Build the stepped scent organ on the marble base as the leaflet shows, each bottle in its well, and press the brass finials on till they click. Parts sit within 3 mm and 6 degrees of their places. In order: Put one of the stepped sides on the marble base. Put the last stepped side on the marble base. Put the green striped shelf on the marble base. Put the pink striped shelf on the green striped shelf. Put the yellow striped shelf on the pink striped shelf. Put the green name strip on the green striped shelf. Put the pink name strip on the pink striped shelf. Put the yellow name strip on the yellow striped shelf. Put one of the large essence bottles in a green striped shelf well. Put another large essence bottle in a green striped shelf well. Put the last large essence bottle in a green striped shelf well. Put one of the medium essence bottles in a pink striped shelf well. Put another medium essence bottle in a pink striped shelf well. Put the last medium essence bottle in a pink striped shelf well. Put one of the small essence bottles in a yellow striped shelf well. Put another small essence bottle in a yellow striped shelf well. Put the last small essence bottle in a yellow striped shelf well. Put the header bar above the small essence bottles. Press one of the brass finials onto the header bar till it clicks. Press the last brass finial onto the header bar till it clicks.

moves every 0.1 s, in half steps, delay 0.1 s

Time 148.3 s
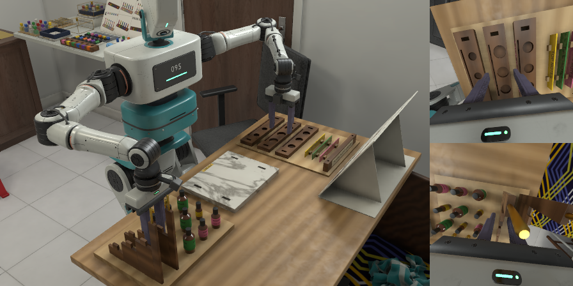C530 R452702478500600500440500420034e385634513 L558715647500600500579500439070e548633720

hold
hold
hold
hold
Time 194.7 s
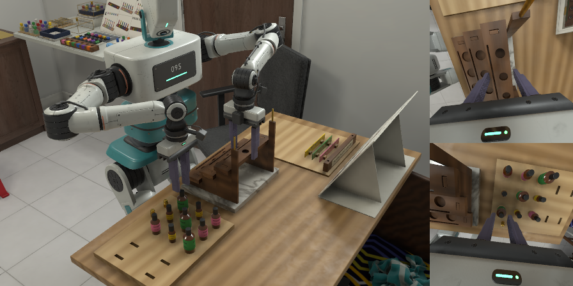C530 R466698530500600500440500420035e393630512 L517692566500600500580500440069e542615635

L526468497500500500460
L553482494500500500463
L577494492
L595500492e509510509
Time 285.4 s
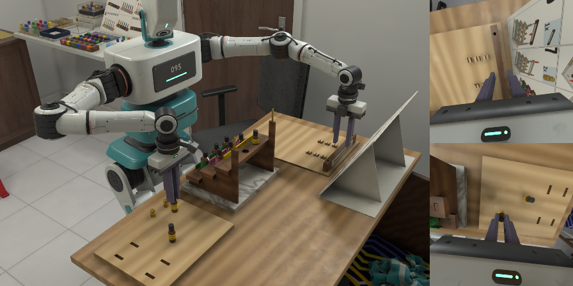C530 R462700522500600500440500420014e386629513 L609710608500600501579500439036e557631661

R561434549e566462499
R561432549e568460505
R561432547e567462509
R561434549e569462514
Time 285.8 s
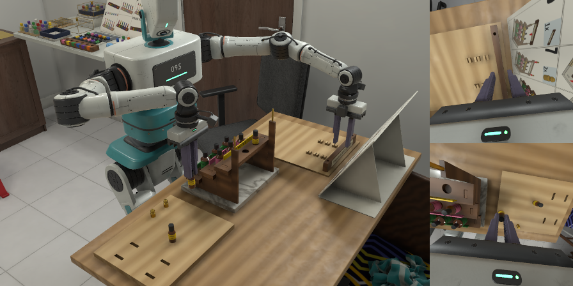C530 R476685532500600500440500420014e401620513 L609710608500600501579500439036e557631661

R563438551e570460520
R567448554e572466524
R574460556e579472531
R578476561e583478535
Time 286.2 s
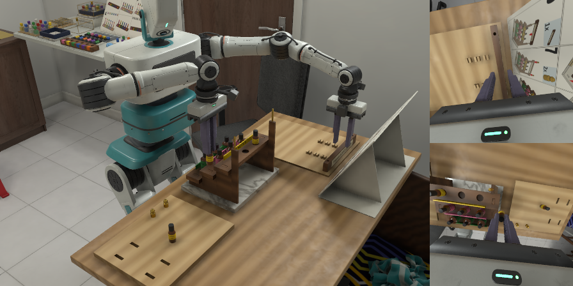C530 R490673544499600500440500420014e418612517 L609710608500600501579500439036e557631661

R580488563e584486539
R579496565e582492545
R578500561e577496549
R565508549e562502541
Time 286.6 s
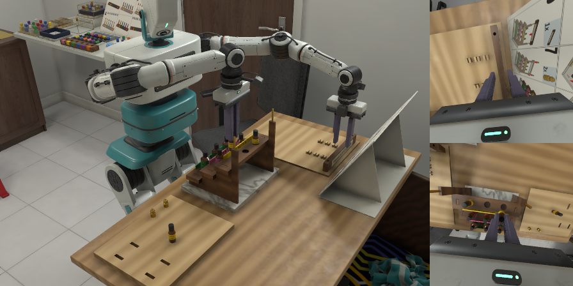C530 R508670558499600500440499420014e438608527 L609710608500600501579500439036e557631661

R548516537e543508529
R526522519e523510515
R509522507
hold
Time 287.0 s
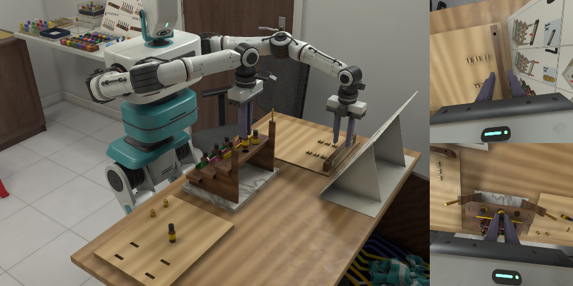C530 R517674564500600500440500420014e449609534 L609710608500600500579500439036e557631661

hold
R500500500
hold
hold
R500506500
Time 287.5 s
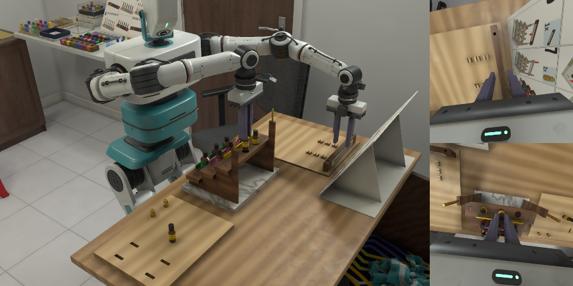C530 R517675564500600500440500420014e449610534 L609710608500600500579500439036e557631661

R500512500
R500514500
R500512500
R500514500
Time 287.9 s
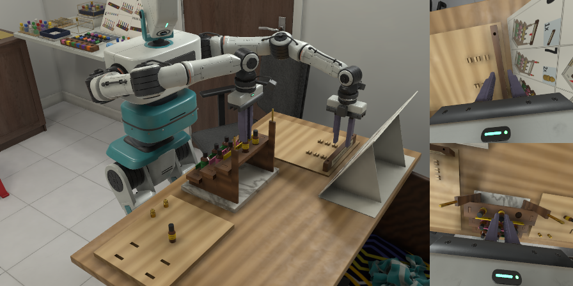C530 R517677565500600500440500420014e449611533 L609710608500600500579500439036e557631661

R500516500
R500512500
hold
hold
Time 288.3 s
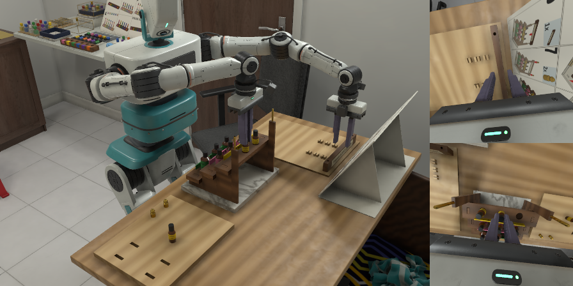C530 R517680565500600500440500420014e449612533 L609710608500600500579500439036e557631661

R500502500502500500515
hold
hold
hold
hold
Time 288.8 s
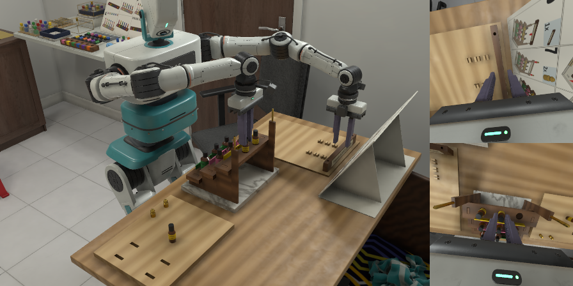C530 R517680564500600501440500420030e449613533 L609710608500600500579500439036e557631661

hold
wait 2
R498482498500500500505
R496464496
R486464480
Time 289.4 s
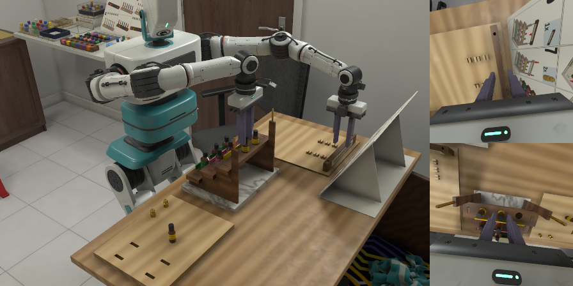C530 R517677564500600501440500420033e449612533 L609710608500600500579500439036e557631661

R472478463
R456496445
R445510432e434502457
R442522425500500500500
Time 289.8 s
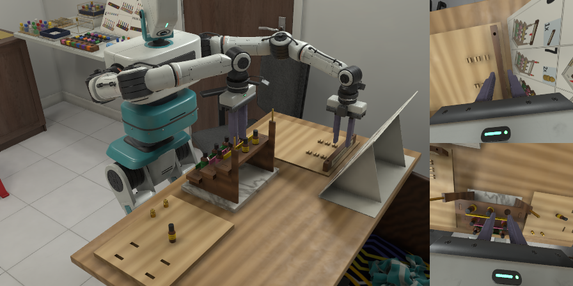C530 R509674555500600501440501420034e442611528 L609710608500600500579500439036e557631661

R440530427
R440534427
R442534425
R442532427
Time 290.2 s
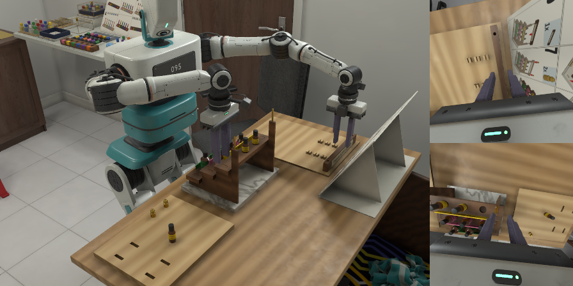C530 R496680538501600501440501420034e425615519 L609710608500600500579500439036e557631661

R442534427
R442534425e433518485
R442532425
R442532427
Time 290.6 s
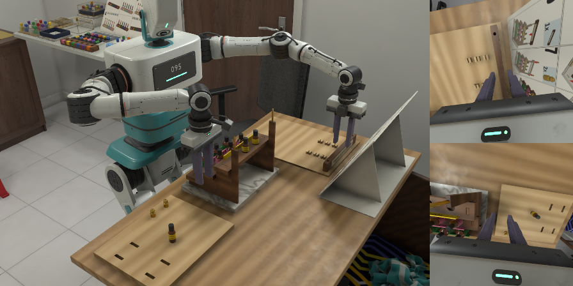C530 R483688522500600501440501420034e409620514 L609710608500600500579500439036e557631661

R442534427
R442534425
R444532427
R448528438
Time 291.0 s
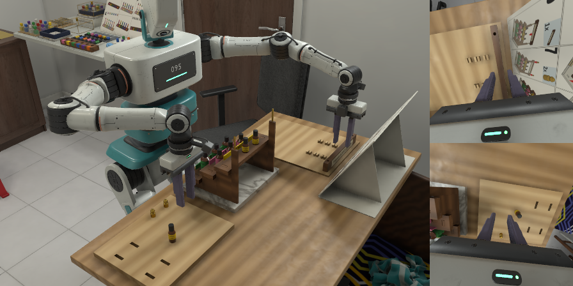C530 R469695506500600501440501420034e396626513 L609710608500600500579500439036e557631661

R459524449e470508503
R472526463
R482526478
R491516489
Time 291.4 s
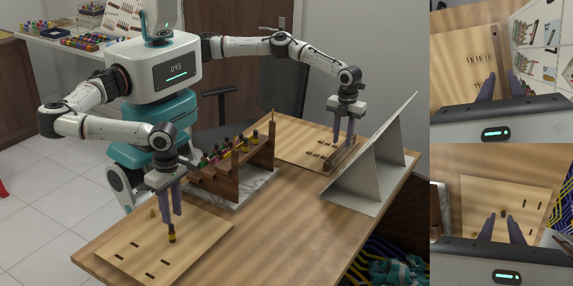C530 R461701496500600501440501420034e388629513 L609710608500600500579500439036e557631661

hold
R500500500
hold
hold
R500516502498500500500
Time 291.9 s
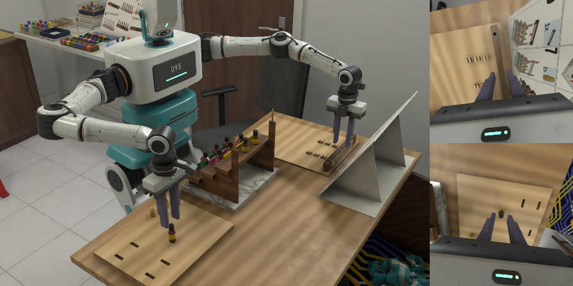C530 R460703495500600501440501420034e388630513 L609710608500600500579500439036e557631661

R500530502
R500532500
R500526500
R500514500
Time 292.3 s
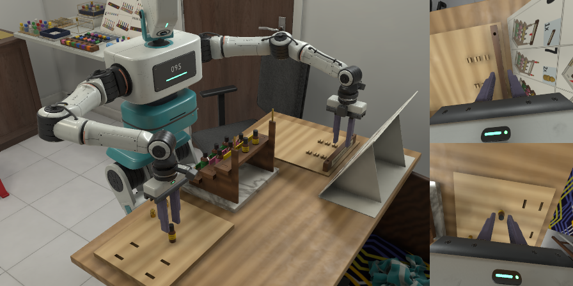C530 R460708495500600500440500420034e388631513 L609710608500600500579500439036e557631661

hold
R500500500
R500500500500500500466
hold
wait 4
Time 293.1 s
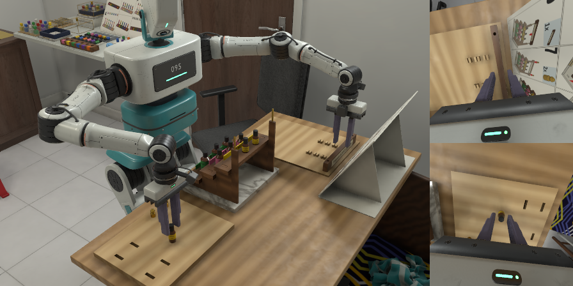C530 R460710495500600500440500420034e388632513 L609710608500600500579500439036e557631661

hold
hold
hold
hold
R505484507
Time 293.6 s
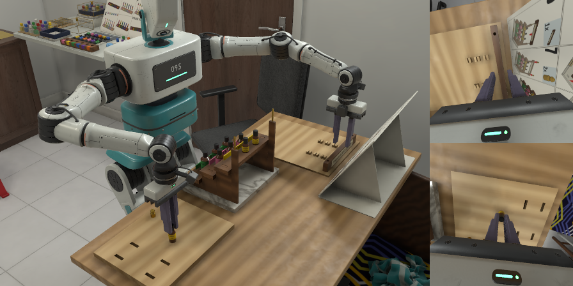C530 R460710495500600500440500420014e388632513 L609710608500600500579500439036e557631661

R512466515
R527458533
R541454551
R550450562e544470499
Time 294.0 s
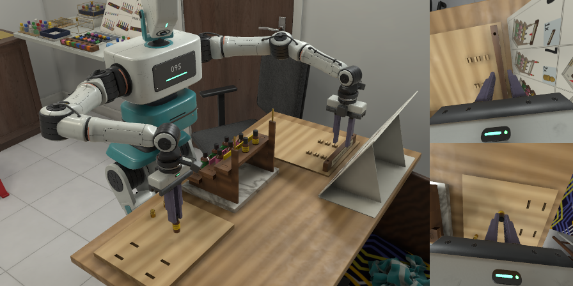C530 R465702501500600500440500420014e390630513 L609710608500600500579500439036e557631661

R553448564
R553448566
R553448566
R553448564
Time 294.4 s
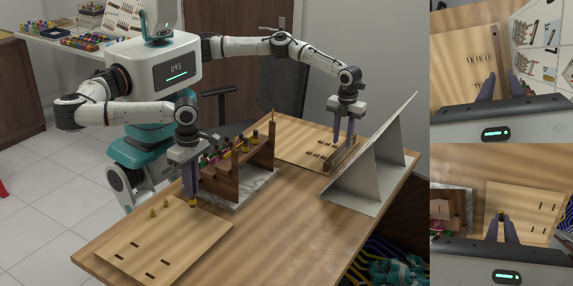C530 R477691515500600500440500420014e400624513 L609710608500600501579500439036e557631661

R553448566
R553448566e559464516
R553448564e558464520
R555458568e564470525
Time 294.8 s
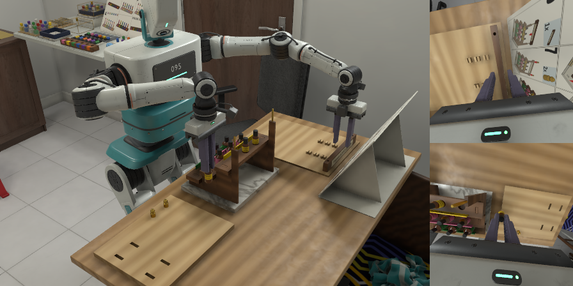C530 R489679529500600500440500420014e413617515 L609710608500600501579500439036e557631661

R557470571e567476527
R557480569e565482529
R555488566e561486531
R544496555
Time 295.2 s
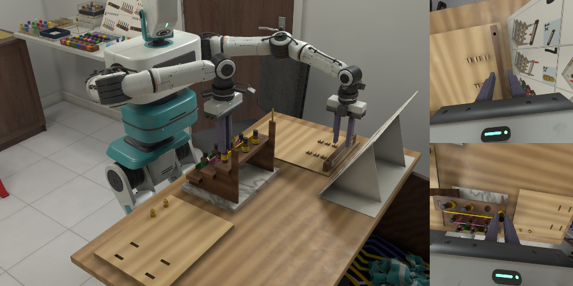C530 R501673544500600500440500420014e428611521 L609710608500600500579500439036e557631661

R534504540
R520512522
R507516509
R502512502
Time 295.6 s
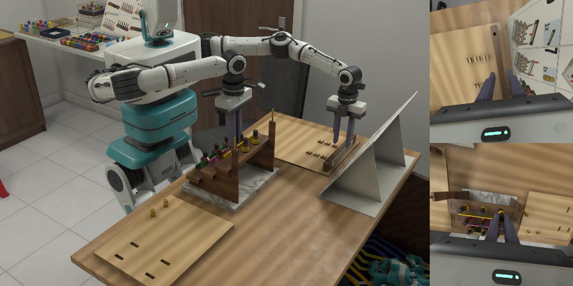C530 R508674552500600500440500420014e438610526 L609710608500600500579500439036e557631661

hold
hold
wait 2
R500504500
R500510500
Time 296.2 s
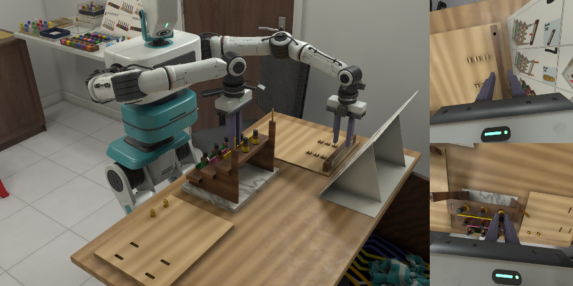C530 R508675552500600500440500420014e438611526 L609710608500600500579500439036e557631661

R500512500
R500512500
R500514500
R500516500
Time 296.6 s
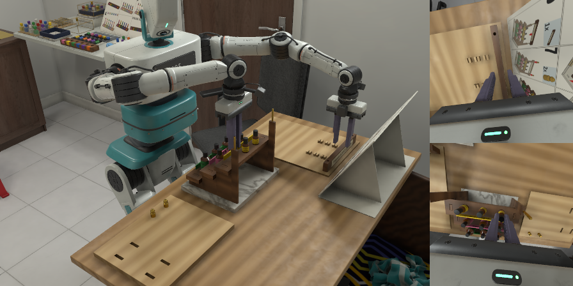C530 R508677552500600500440500420014e438612525 L609710608500600500579500439036e557631661

R500510500
hold
hold
R500502500500500500515
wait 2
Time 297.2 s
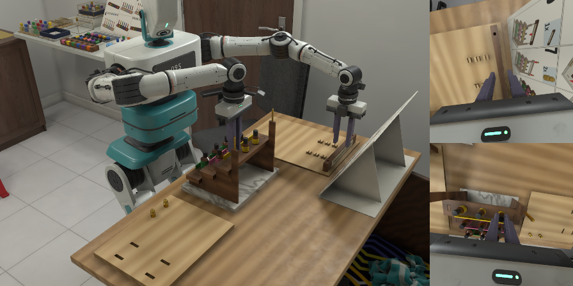C530 R508680552500600500440500420014e438613525 L609710608500600500579500439036e557631661

hold
hold
hold
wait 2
R500478500 L500514500
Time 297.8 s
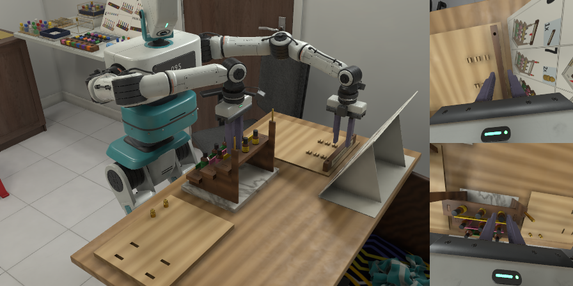C530 R508680552500600500440500420029e438613525 L609710608500600500579500439036e557631661

R500458500502502500503 L500526502
R500448500504510500500 L500534502
R496446500506518501500 L500536500498498500500
R484456496508524501500 L500532498
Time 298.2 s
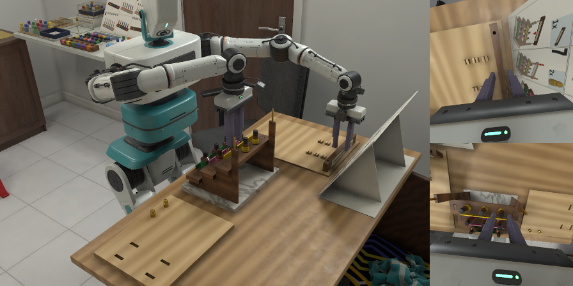C530 R508671552500600502436502423032e437610526 L609716608500600500579500439036e557634661

R471472493510528503500 L500522500500500500464
R457492489510530503500e454496479 L500510500
R449510486512532501500e441506471
R447522486512534501500e437512471 L500500500
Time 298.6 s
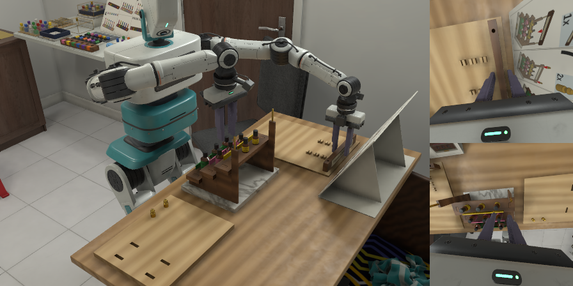C530 R500666550500600509421506440032e431608523 L609720608500600500579500439036e557637660

R449530486512532503500
R451532487512532503500
R451534487512534503500
R451532487512534501500
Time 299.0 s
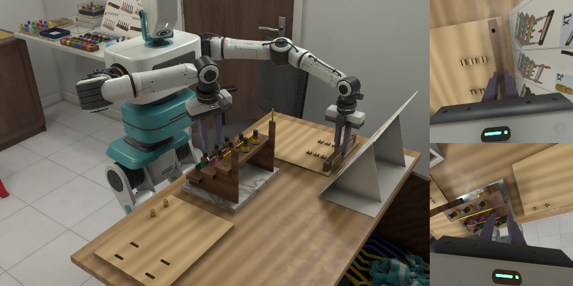C530 R489673548503598518408509463032e417612517 L609720608500600500579500439017e557637660

R453532487512532501500
R453532487512532503500
R453532487512532503500
R455536487512532503500
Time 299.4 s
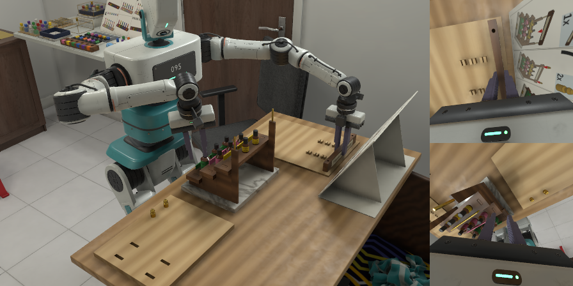C530 R478680545507596525401510489032e402618514 L609720608500600500579500439017e557637660

R457538487512532503500
R459540488512534501500
R461542488512534501500
R461542488512532503500
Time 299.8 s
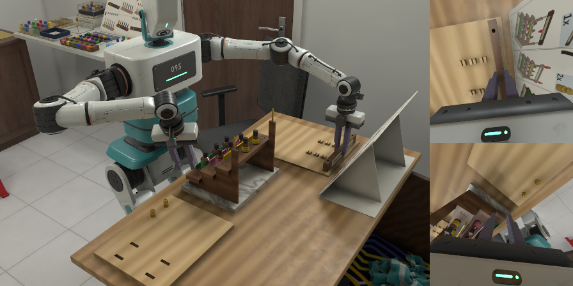C530 R469689542514594532402509516032e386626514 L609720608500600500580500439017e557637660

R461542488510532503500
R461542488510532501500
R461542488512532501500
R463542486512534503500
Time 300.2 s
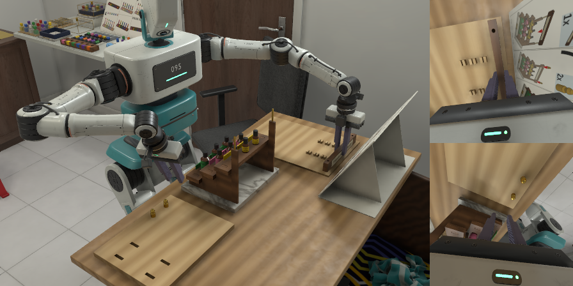C530 R460698540521591535409505540032e372632517 L609720608500600500579500439017e557637660

R465544488512532503500
R471542491508524501500
R481536492504514500500
R490522497502506502500
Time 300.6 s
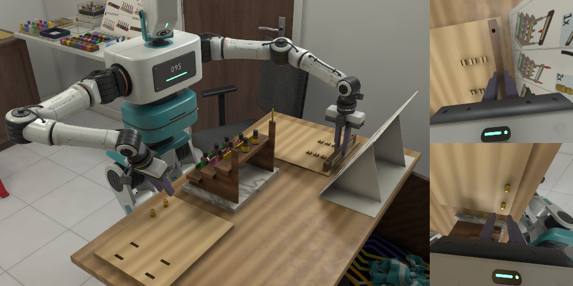C530 R453708537528589537419501559032e361637523 L609720608500600500579500439017e557637660

hold
hold
hold
L492482495
L481462488e501470510
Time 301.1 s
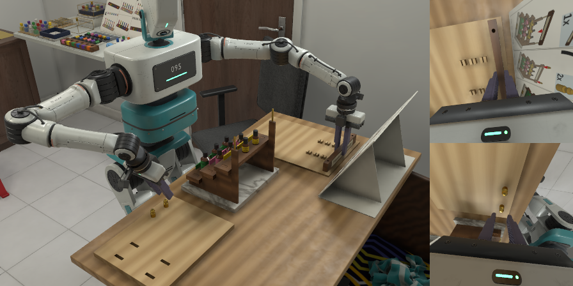C530 R452709537528589537420500560032e360637523 L609720608500600500579500439017e557637660

L461448474e499454512
L438444461
L429440454
L427438452
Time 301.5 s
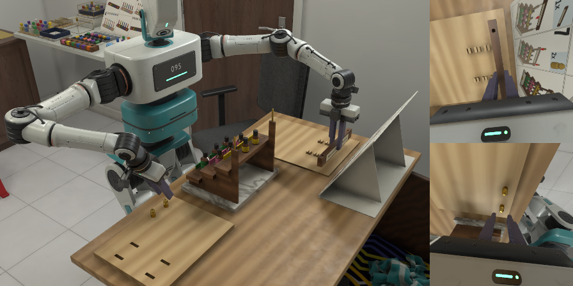C530 R452709537527589537420500560032e360637523 L601710603501600500580500439017e557628663

L425438452
L425438452e486458484
L425438452e484460478
L425438452e483462474
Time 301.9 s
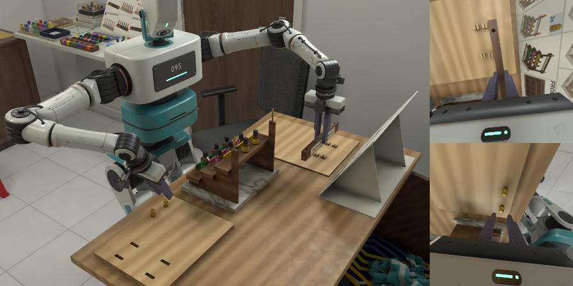C530 R452709537527589537420500560032e360637523 L584696592501600500580500439017e555619661

L427438452
L427438452
L425438452
L425438454
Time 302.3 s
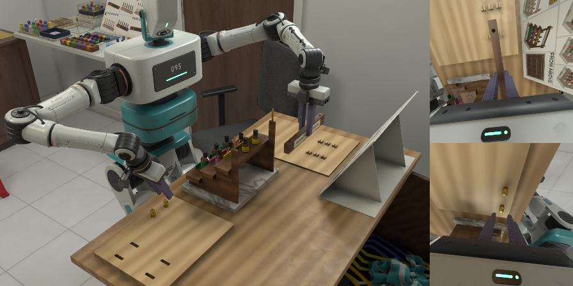C530 R452709537527589537420500560032e360637523 L567682581500600500580500439017e551611655

L427438452e466466460
L427438452e461464455
L425440452500498500500
L425440452
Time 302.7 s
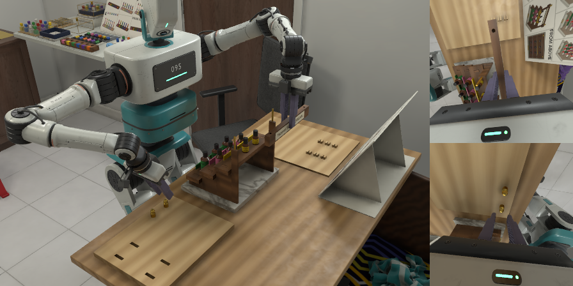C530 R452709537527589537420500560032e360637523 L550668571500600500580500439017e543604646

L427438452
L431442454
L442456461
L457474473
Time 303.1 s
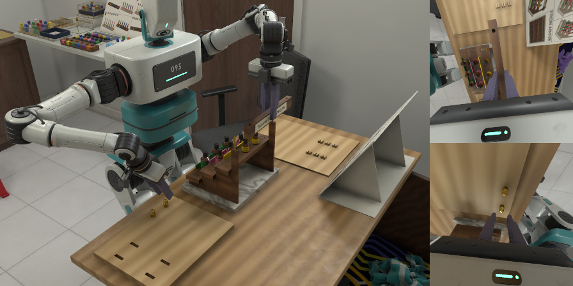C530 R452709537527589537420500560032e360637523 L534655561500600500580500440017e533599635

L475496485
L491512493e494498497
hold
hold
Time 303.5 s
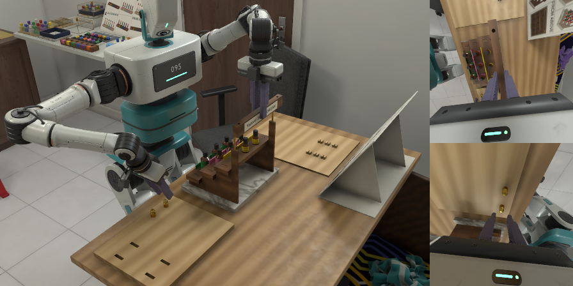C530 R452709537527589537420500560032e360638523 L527653557500600500580500440017e528598631

hold
L500500500
hold
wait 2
L495500506
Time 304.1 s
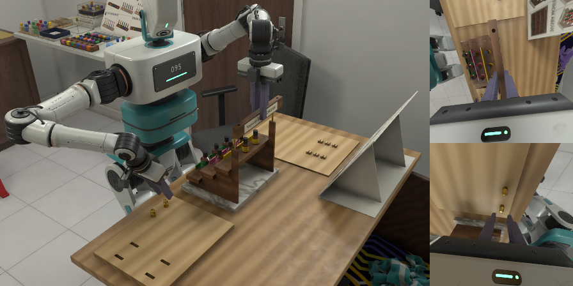C530 R452709537527589537420500560032e360638523 L527653557500600500580500440017e528598631

L489500509
L487500511
L489504509
L493506505
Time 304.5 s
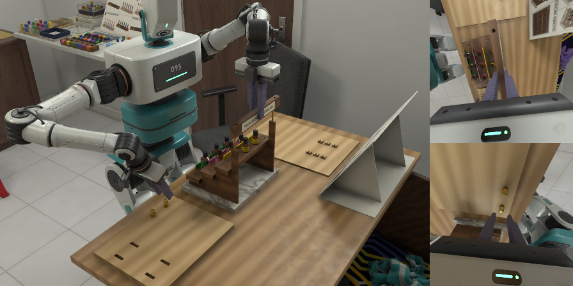C530 R452709537527589537420500560032e360638523 L525654559500600500580500440017e529597633

L496506504
L498506504
L498508502
L500510500
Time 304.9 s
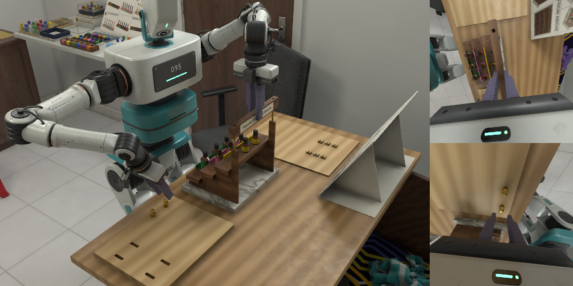C530 R452709537527589537420500560032e360638523 L524655559500600500580500440017e530597634

L500508500
L500504500
hold
hold
L500510500
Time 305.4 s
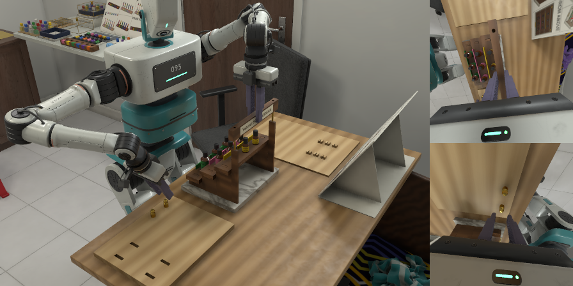C530 R452709537527589537420500560032e360638523 L524657559500600500580500440017e531598634

L500522500
L500530500
L500532500
L500532500
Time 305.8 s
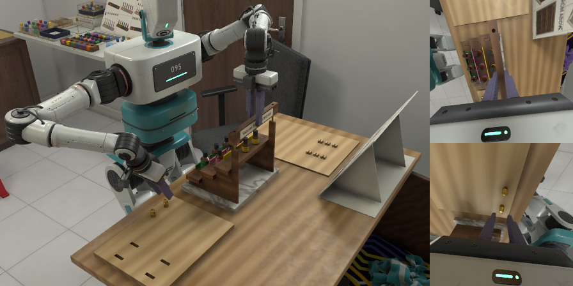C530 R452709537527589537420500560032e360638523 L524661559500600500580500440017e532599634

L500526500
L500516500
L500508500500500500515
hold
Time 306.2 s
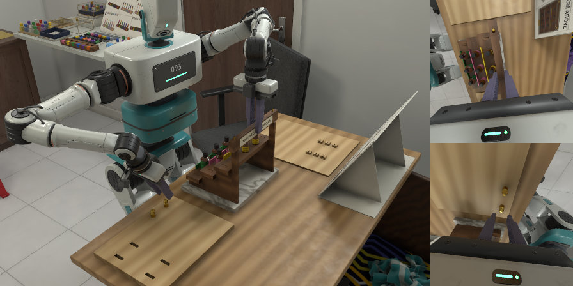C530 R452709537527589537420500560032e360638523 L524667559500600500580500440017e534601634

hold
hold
hold
hold
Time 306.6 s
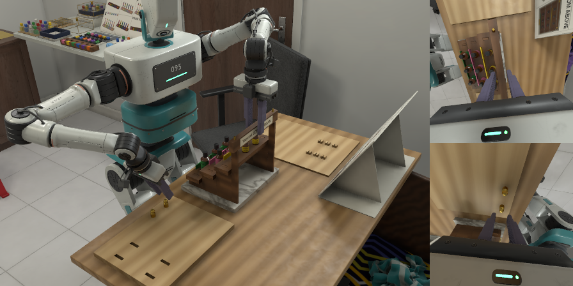C530 R452709537527589537420500560032e360638523 L524667559500600500580500440032e534602634

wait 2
R502514500 L500480500
R502528500 L502460502e489480505
R502530498 L506454515e496476516
R500526500500502498468 L514460534e511478531
